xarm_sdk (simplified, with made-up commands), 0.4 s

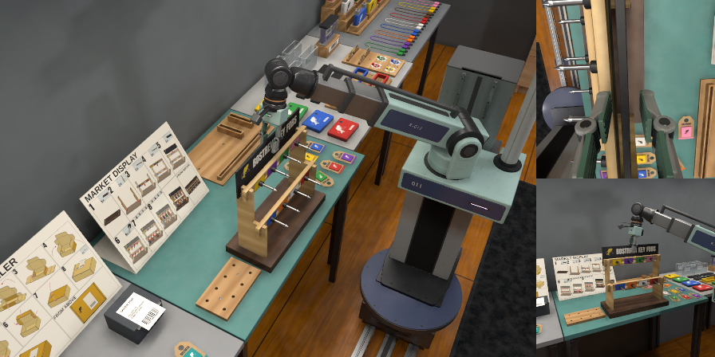R 420 -479 1137, 21 0 -98, -4 -100 -1, 28. Base. Camera 1497 107 2148, -64 -35 -68, -48 87 0
arm.set_servo_cartesian([420.2, -479.2, 1136.9, -179.6, -12.0, -2.4])
arm.set_gripper_position(248)
base.move(0.0, 0.0, 0.0)

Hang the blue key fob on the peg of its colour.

arm.set_servo_cartesian([420.2, -479.2, 1148.0, -179.5, -11.9, -2.5])
base.move(-0.1, 0.0, 0.0)
